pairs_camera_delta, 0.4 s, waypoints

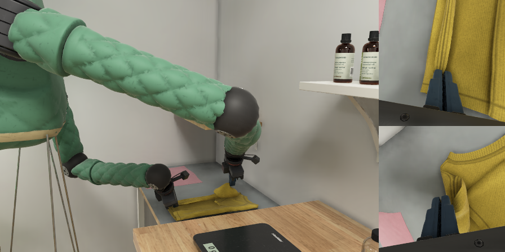R 177 232 1396, 2 77 64, 21 62 -75, 2. L -57 300 1309, 24 61 75, 26 71 -66, 2. Base. Camera 1360, 0 -98 -18

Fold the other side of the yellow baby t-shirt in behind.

R: position x=+7 y=+22 z=-17 rotation rx=-1.6 ry=+1.6 rz=+1.1 grip=+1 | L: position x=+0 y=+0 z=+0 grip=+1 | base forward=+0 left=+0 turn_left=+0.0
